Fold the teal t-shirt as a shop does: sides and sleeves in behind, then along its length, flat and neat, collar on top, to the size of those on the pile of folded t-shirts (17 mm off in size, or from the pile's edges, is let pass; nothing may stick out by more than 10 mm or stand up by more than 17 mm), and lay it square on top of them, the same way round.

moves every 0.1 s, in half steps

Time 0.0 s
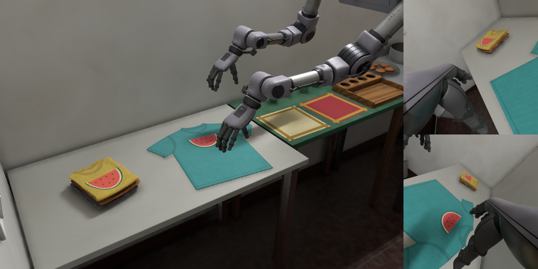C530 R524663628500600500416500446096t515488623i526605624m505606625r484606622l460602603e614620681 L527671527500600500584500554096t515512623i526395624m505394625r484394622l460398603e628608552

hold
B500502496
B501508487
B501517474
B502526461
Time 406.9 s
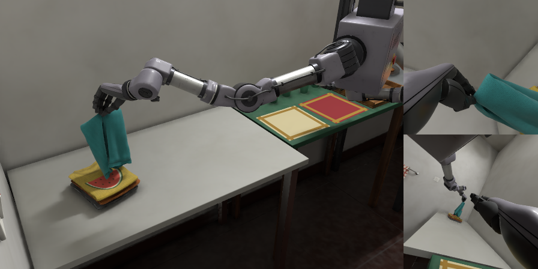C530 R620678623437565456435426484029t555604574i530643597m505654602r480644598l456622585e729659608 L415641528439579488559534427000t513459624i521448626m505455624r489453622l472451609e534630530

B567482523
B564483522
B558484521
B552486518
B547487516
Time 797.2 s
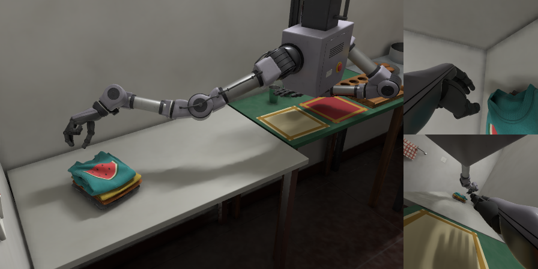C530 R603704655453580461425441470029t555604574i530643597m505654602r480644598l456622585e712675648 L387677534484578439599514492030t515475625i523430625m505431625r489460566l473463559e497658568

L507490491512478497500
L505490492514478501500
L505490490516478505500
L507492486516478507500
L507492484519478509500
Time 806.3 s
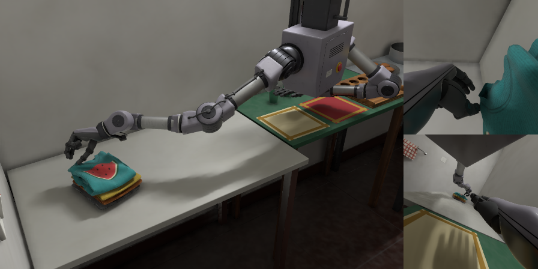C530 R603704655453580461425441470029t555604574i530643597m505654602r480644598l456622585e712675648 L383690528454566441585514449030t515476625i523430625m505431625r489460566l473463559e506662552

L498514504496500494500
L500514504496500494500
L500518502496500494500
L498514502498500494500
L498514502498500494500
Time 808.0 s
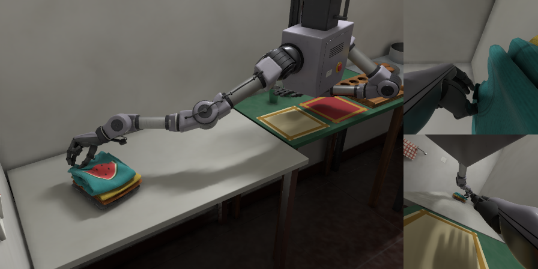C530 R603704655453580461425441470029t555604574i530643597m505654602r480644598l456622585e712675648 L383697529458567438585505448031t515476625i523430625m505431625r489460566l473463559e502663560

hold
hold
L498500502t500495500i500503500m500504500
L496500502t500494500i500504500m500505500
L494500504t500494500i500504500m500505500
L494500504t500494500i500504500m500506500
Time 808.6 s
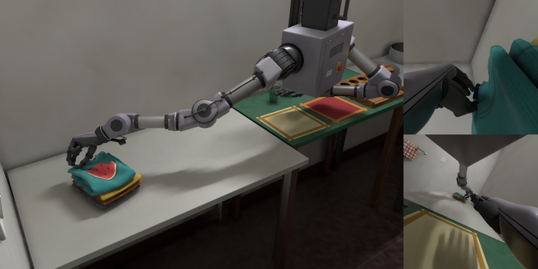C530 R603704655453580461425441470029t555604574i530643597m505654602r480644598l456622585e712675648 L382697530458567438585505448020t515470625i522434625m505436626r489460566l473463559e501663562

L494500502t500495500i500504500m500505500
L496500502t500495500i500504500m500506500
L496500504t500495500i500505500m500506500
L494500504t500494500i500505500m500506500
L494500502t500494500i500505500m500506500
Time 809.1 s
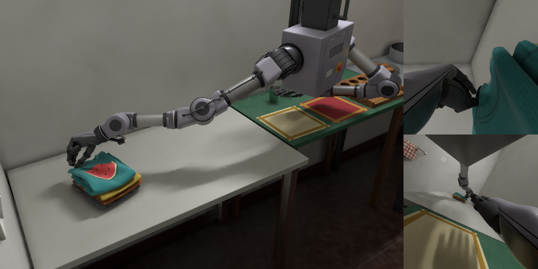C530 R603704655453580461425441470029t555604574i530643597m505654602r480644598l456622585e712675648 L381697530458567438585505448004t515462625i521441625m505445626r489460566l473463559e500662565

L494500502t500494500i500505500m500506500
L496500502t500493500i500505500m500506500
L496500504t500494500i500505500m500506500
L496500502t500494499i499505500m500504499
Li499506499
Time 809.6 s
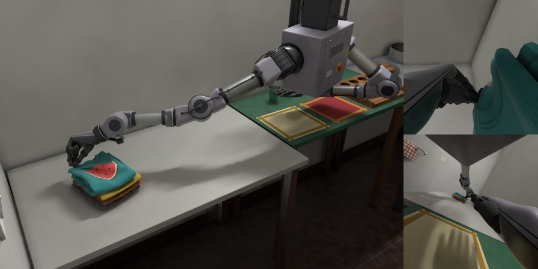C530 R603704655453580461425441470029t555604574i530643597m505654602r480644598l456622585e712675648 L380697531458567438585505448000t515458626i521447626m505451627r489460566l473463559e498660568

Li500505499m500503498
Lt502479493i499509496m500510495r500500498l500500499
Lt505465484i499516492m500517490r500500497l500500497
Lt500497499i500500499m500498499r500500497
Lt500502499r500499498l500499499
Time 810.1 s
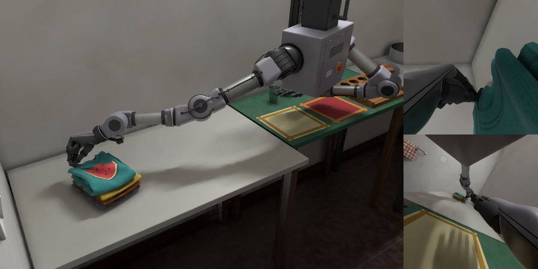C530 R603704655453580461425441470029t555604574i530643597m505654602r480644598l456622585e712675648 L380697531458567438585505448000t515456625i521447626m505450626r489460563l473463557e498660568

Li500501500r500500501l500500501
Lr500500502l500500502
Lt501493497i500505499m500503499r500499500l500500499
Lt501483495i499508497m500509497r500499498
Lt504469487i499515493m500516492r500500497
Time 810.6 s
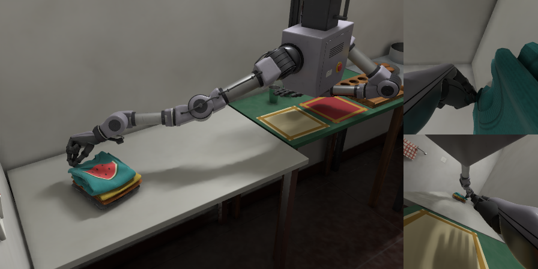C530 R603704655453580461425441470029t555604574i530643597m505654602r480644598l456622585e712675648 L380697531458567438585505448000t514456624i521448626m505451625r489459563l473462556e498660568

Lt507457477i498522489m500522487r500500497l500500498
Lt507458477r500500497l500500498
Lt500503500i500501500m500496501
Lt500506500i500501500r500500501l500499501
Li500501500m500496501r500501504l500500503
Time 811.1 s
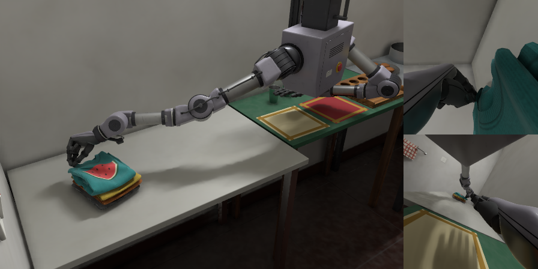C530 R603704655453580461425441470029t555604574i530643597m505654602r480644598l456622585e712675648 L380697531458567438585505448000t515457624i521446627m505450626r489459560l473462555e498660568

Lt501486494i499509496m500509496r500500503l500500502
Lt502474490i499513494m500513494r500499499l500500499
L500500502t505461481i498519491m500519489r500500497
L498500504t506459477i498521489m500520487r500500497l500500498
L496500506i498522489r500499497l500500498
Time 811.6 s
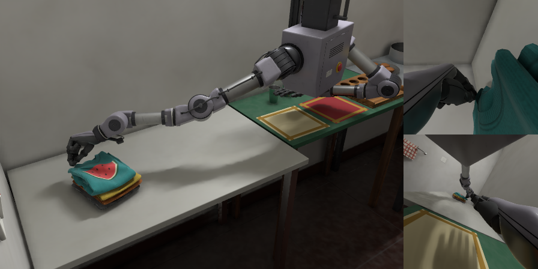C530 R603704655453580461425441470029t555604574i530643597m505654602r480644598l456622585e712675648 L380697532458567438585505448000t514452624i521446626m505453625r488459560l473462555e497660568

L494500506t500506500i500502499m500496500r500499499l500499498
L496500506t500507500i500501500m500496501r500500502l500500501
L496498506i500501500m500496501r500501505l500500504
L496500506t500492496i499507498m500503498r500500501l500500501
L496500506t499497499i500503499m500501500r500499497l500499498
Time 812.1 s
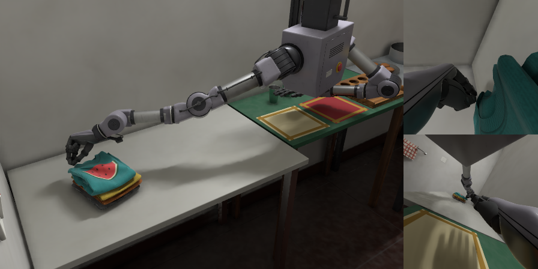C530 R603704655453580461425441470029t555604574i530643597m505654602r480644598l456622585e712675648 L379697533458567438585505448000t515456623i521447626m505450626r488459561l473461556e496658571

Lm500501499r500500497l500500498
Lt500498499i500502499r500500499l500500499
Lm500501499
Lr500500501
L500498500t500498499l500500501
L502492500502496500500t499508502i501493502m500491502r500501502l500500502
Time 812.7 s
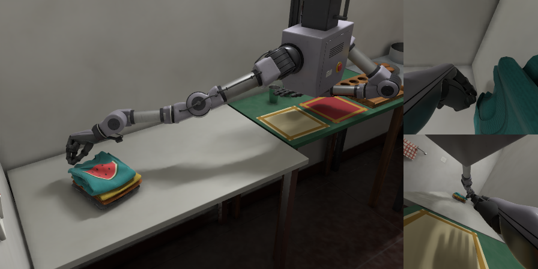C530 R603704655453580461425441470029t555604574i530643597m505654602r480644598l456622585e712675648 L378697534458567438585505448000t514457623i521447626m505449625r488459560l473461554e496658571

L506486500504492500500t499527502i502478502m500477502r500501504l500501504
L508482499506490500500t500536501i503469501m500467501r500501505l500501504
L508480499506488500500t500532499i503471498m500470499r500501505l500501503
L508478499506486502500t501518499
L508480499506486502500r500500501l500500501
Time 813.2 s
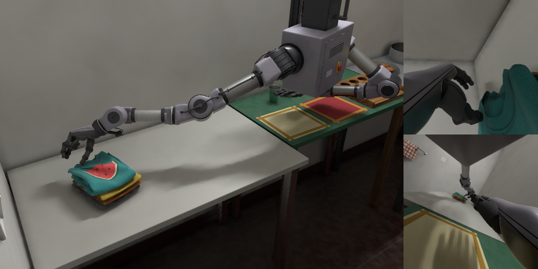C530 R603704655453580461425441470029t555604574i530643597m505654602r480644598l456622585e712675648 L380692534464570438590508457067t514494624i524412626m505412626r489460566l473462559e498661568

L510480499508486499500m500498499
L512478499508486499500
L512478499508484499500
L512480499508482501500t500499500i500501500
L512478499510480503500
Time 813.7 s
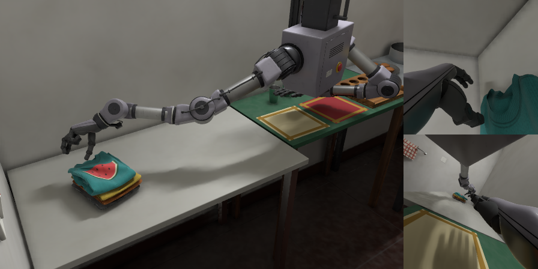C530 R603704655453580461425441470029t555604574i530643597m505654602r480644598l456622585e712675648 L384687533472574438595511470071t515497624i524410626m505410626r489460566l473462560e499661565

L514478499512478505500
L516476497512478505500
L516476497512476505500
L518476497512474505500
L518476499512474505500
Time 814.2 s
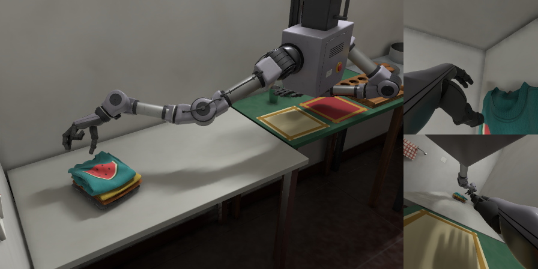C530 R603704655453580461425441470029t555604574i530643597m505654602r480644598l456622585e712675648 L388681533481579442598518492071t515496624i524411626m505410626r489460566l473462560e500661563

L518478497512476507500
L518480497514476507500
L518482497514474505500
L518484497514474505500
L516488499512474505500
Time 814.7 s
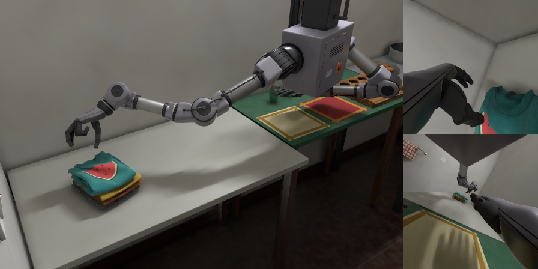C530 R603704655453580461425441470029t555604574i530643597m505654602r480644598l456622585e712675648 L393676533489585449596523517071t515496624i524411626m505410626r489460566l473462560e501660561

L516494497512474507500
L514498499513478509500
L516502499513482511500
L516506499513482513500
L516510497511482515500
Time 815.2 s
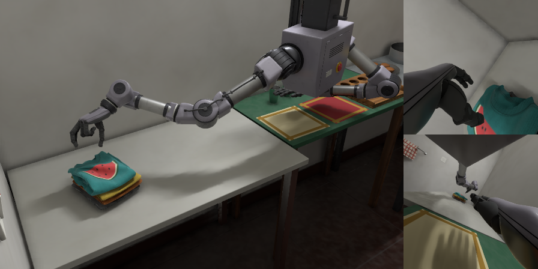C530 R603704655453580461425441470029t555604574i530643597m505654602r480644598l456622585e712675648 L397676532490590457588528538071t515496624i524411626m505410626r489460566l473462560e503661557

L514514499511484513500
L514516499511484513500
L512520499511484513500
L512522499511486513500
L512524499511486513500
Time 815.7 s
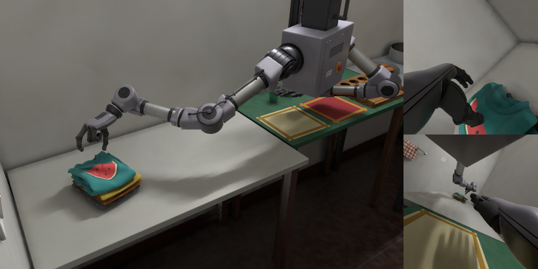C530 R603704655453580461425441470029t555604574i530643597m505654602r480644598l456622585e712675648 L400681532484592464578535553071t515496624i524411626m505410626r489460566l473462560e507662551

L512526499511486511500
L510528499511486511500
L508528501511486511500
L508530501509486509500
L508530501509488509500
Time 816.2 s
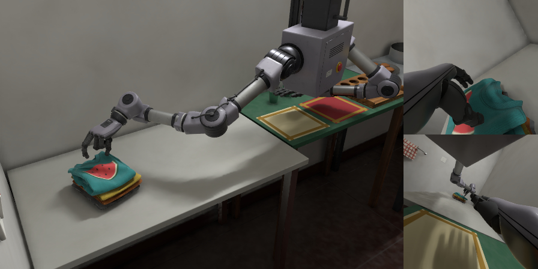C530 R603704655453580461425441470029t555604574i530643597m505654602r480644598l456622585e712675648 L402688533478593470566537565071t515496624i524411626m505410626r489460566l473462560e510664548

L508530499507490510500
L508528499507490510500
L506528500507490508500
L504524502507492508500
L502516502504494504500
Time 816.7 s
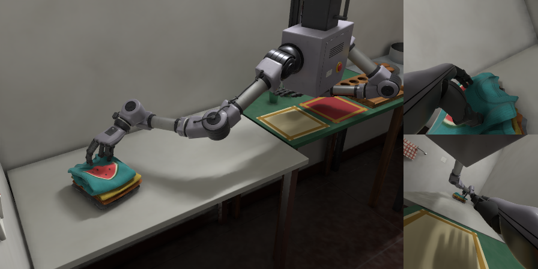C530 R603704655453580461425441470029t555604574i530643597m505654602r480644598l456622585e712675648 L404695533473593474557538573069t514495624i524411626m505410626r489460566l473462560e512667548

Lt502501500
L502508500500500500500
hold
hold
hold
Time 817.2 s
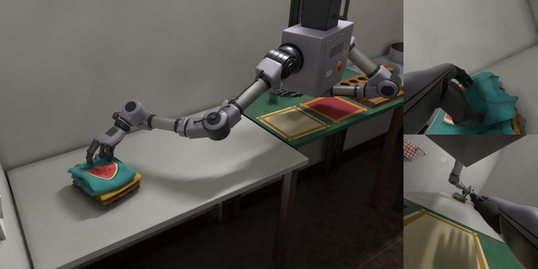C530 R603704655453579461425441470029t555604574i530643597m505654602r480644598l456622585e712675648 L404695533473593474556537574069t514495624i524411626m505410626r489460566l473462560e512667547

Lt517493502i501491498m500496500r500500501
Lt545469495i503474493m500485500r500501516l500501506
Lt557443478i504461484m500460494r499475547l499493528
Lt538426459i504462479m500451485r494423547l492457544
R500500500 Lt499430455i503473480m500461482r492402517l484421523
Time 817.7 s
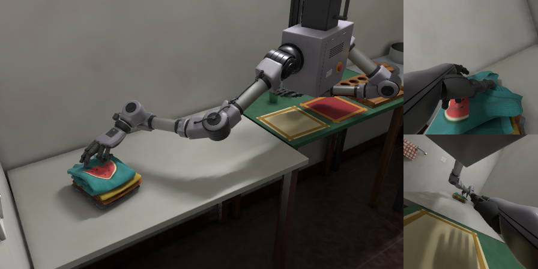C530 R603704655453580461425441470029t555604574i530643597m505654602r480644598l456622585e712675648 L404696533473593474556537574055t575442605i528372611m505372621r488435615l472454590e512667548

Lt484456471m500480487r493424487l484424495
Lt485481488i501493492m500490491
Lt495495497m500493493r499490491
Lt495497498i500498498r499494494
L504496500496498498500m500497497
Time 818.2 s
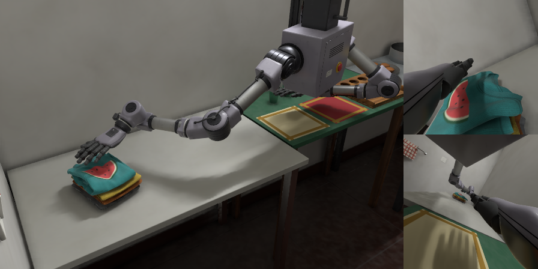C530 R603704655453580461425441470029t555604574i530643597m505654602r480644598l456622585e712675648 L404696533473593474556537574030t559398575i530357597m505348603r480358600l456379586e513667548

L508492501494494496500
L512488503492492495500
L514486501489492493500
L516486499488492493500
L516486499485492491500
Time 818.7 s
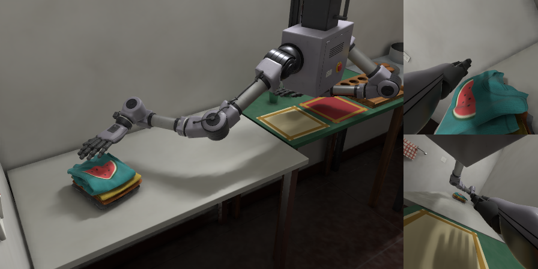C530 R603704655453580461425441470029t555604574i530643597m505654602r480644598l456622585e712675648 L408693533479591465553541574030t556396574i530357597m505346602r480355598l456378585e512669551

L518486501485490491500
L520484499485490491500
L522484499485490491500
L524484496485490491500
L524484496486490493500
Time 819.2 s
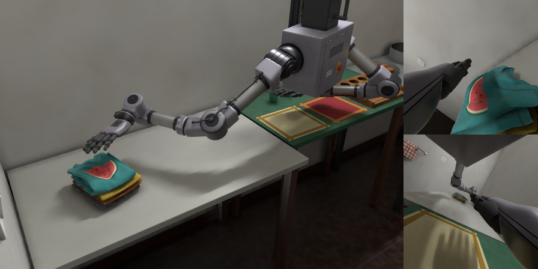C530 R603704655453580461425441470029t555604574i530643597m505654602r480644598l456622585e712675648 L413688532489587452550546573030t556396574i530357597m505346602r480355598l456378585e510671554

L526484496488490495500
L528486494488490497500
L530486492488492497500
L530486492488492497500
L530484492490492497500
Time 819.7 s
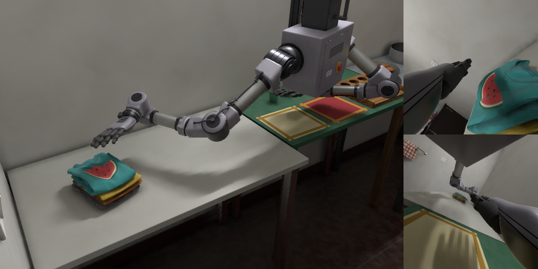C530 R603704655453580461425441470029t555604574i530643597m505654602r480644598l456622585e712675648 L421684530496581442546553571030t556396574i530357597m505346602r480355598l456378585e512671552

L528486492490492497500
L527486490490492497500
L529490490490492495500
L527490490490492497500
L525490490492494497500
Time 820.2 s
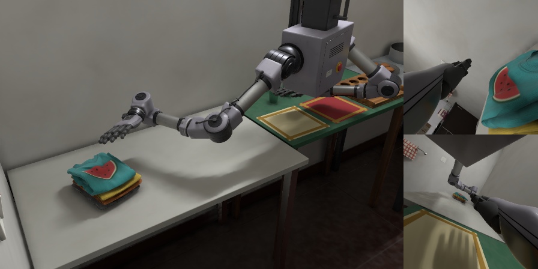C530 R603704655453580461425441470029t555604574i530643597m505654602r480644598l456622585e712675648 L428681527503575434543558569030t556396574i530357597m505346602r480355598l456378585e514669548

L524490492492494497500
L524492492492494497500
L520494495494494498500
L512496495
hold
